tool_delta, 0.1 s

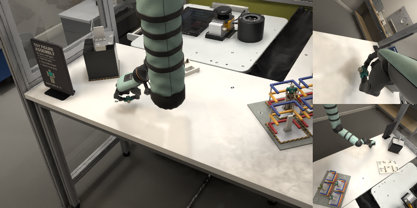R -182 818 1163, -4 94 34, -99 -7 8, 7, tips 15 30 108, 22 60 109, 5 44 66, -11 40 59, -27 39 53. Base. Camera 847, -5 59 81, 100 8 0

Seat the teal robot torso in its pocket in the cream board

R485496491502500505493t501506498i500494497m500500498r500501498l500500499 B500500500
